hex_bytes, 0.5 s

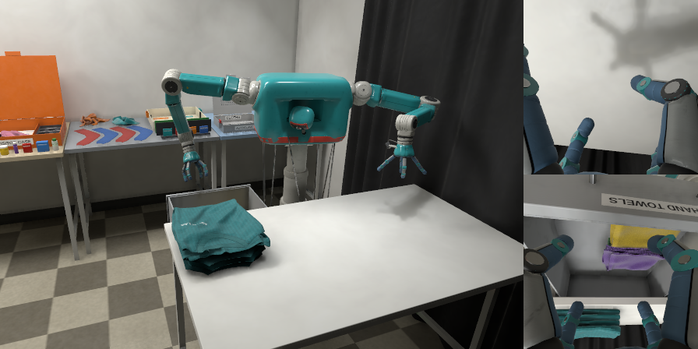R -306 762 1766, 27 88 -39, 91 -36 -20, 100, tips 0 -57 123, 56 0 123, 0 56 123, -57 0 123. L 618 612 1522, 4 99 -12, 25 11 96, 60, tips 0 37 123, 96 0 109, 0 -37 123, -90 0 114. Base. Camera 1615, 1 39 92, 100 -3 0

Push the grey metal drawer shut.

A1871A7377C06C98C26918008A88017598008038007618028A480080680080080080080080085B800800800800800800800800800800800800800800800
